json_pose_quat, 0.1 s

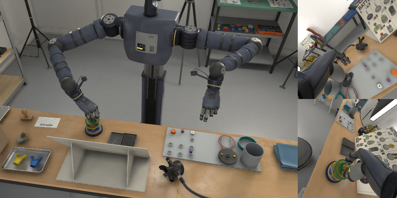R 490 -189 102, 0 -1 -100, 17 99 -1, 19, tips 14 28 124, 24 62 126, 7 62 126, -10 40 66, -21 39 59. L 440 379 234, 0 0 -100, -100 0 0, 31, tips 15 -24 125, 24 -70 126, 6 -70 125, -10 -40 66, -21 -39 59. Base. Camera 1375 335 1112, -73 -18 -66, -26 96 3
{"right": {"position": [0.490, -0.189, 0.102], "rotation": [0.000, 0.084, 0.996, -0.004], "gripper": 0.019, "thumb": [0.014, 0.028, 0.124], "index": [0.024, 0.062, 0.126], "middle": [0.007, 0.062, 0.126], "ring": [-0.010, 0.040, 0.066], "little": [-0.021, 0.039, 0.059]}, "left": {"position": [0.440, 0.379, 0.234], "rotation": [0.001, -0.706, 0.709, 0.000], "gripper": 0.031, "thumb": [0.015, -0.024, 0.125], "index": [0.024, -0.070, 0.126], "middle": [0.006, -0.070, 0.125], "ring": [-0.010, -0.040, 0.066], "little": [-0.021, -0.039, 0.059]}, "base": [0.000, 0.000, 0.000]}

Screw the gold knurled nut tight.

{"right": {"position": [0.491, -0.189, 0.102], "rotation": [-0.001, 0.266, 0.964, -0.002], "gripper": 0.002, "thumb": [0.016, 0.042, 0.120], "index": [0.023, 0.055, 0.123], "middle": [0.006, 0.054, 0.122], "ring": [-0.010, 0.040, 0.063], "little": [-0.021, 0.039, 0.057]}, "left": {"gripper": 0.030, "ring": [-0.010, -0.041, 0.067]}}
